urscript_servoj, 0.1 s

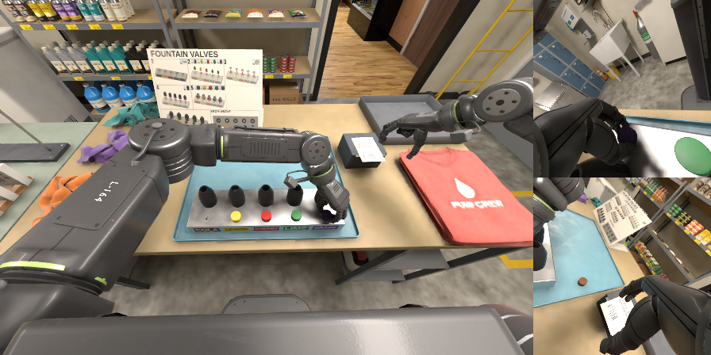R joints 120 83 -118 107 102 -54 -13, 487 -359 175, 0 0 -100, 83 56 0, 65, tips 12 0 104, 20 78 106, 6 78 105, -8 34 56, -18 33 50. L joints 83 -1 -98 83 116 -58 -59, 351 -171 59, -1 -1 -100, 68 73 -1, 18, tips 12 -25 104, 20 -56 105, 5 -55 105, -9 -36 47, -18 -35 43. Torso joints 666. Base. Head -1 53. Camera 126 -4 528, 60 -1 -80, -2 -100 0
servoj([2.1012, 1.4412, -2.0650, 1.8668, 1.7750, -0.9504, -0.2208]) # right
rq_move(48) # right
set_thumb([0.012, 0.000, 0.104]) # right
set_index([0.020, 0.078, 0.106]) # right
set_middle([0.006, 0.078, 0.105]) # right
set_ring([-0.008, 0.034, 0.056]) # right
set_little([-0.018, 0.033, 0.050]) # right
servoj([1.4456, -0.0138, -1.7145, 1.4569, 2.0183, -1.0159, -1.0377]) # left
rq_move(197) # left
set_thumb([0.012, -0.025, 0.104]) # left
set_index([0.020, -0.056, 0.105]) # left
set_middle([0.005, -0.055, 0.105]) # left
set_ring([-0.009, -0.036, 0.047]) # left
set_little([-0.018, -0.035, 0.043]) # left
set_torso([0.666])
set_base([0.000, 0.000, 0.0000])
set_head([-0.0244, 0.9244])

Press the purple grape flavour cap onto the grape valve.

servoj([2.1028, 1.4411, -2.0639, 1.8672, 1.7751, -0.9526, -0.2197]) # right
rq_move(46) # right
set_index([0.020, 0.079, 0.105]) # right
set_middle([0.006, 0.079, 0.105]) # right
servoj([1.4522, -0.0134, -1.7101, 1.4617, 2.0189, -1.0227, -1.0290]) # left
rq_move(243) # left
set_thumb([0.016, -0.048, 0.095]) # left
set_index([0.018, -0.044, 0.102]) # left
set_middle([0.004, -0.043, 0.100]) # left
set_ring([-0.009, -0.035, 0.047]) # left
set_little([-0.018, -0.034, 0.044]) # left
set_base([0.000, 0.000, 0.0001])
